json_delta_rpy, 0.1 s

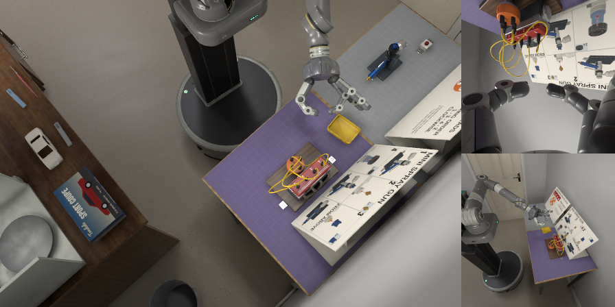R 597 54 235, 78 -47 -42, 51 86 0, 26, tips 0 -26 158, 30 123 158, 0 23 160, -30 125 157. Base. Camera 903 -377 1388, -30 10 -95, 56 82 -9

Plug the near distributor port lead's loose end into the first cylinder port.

{"done": true}
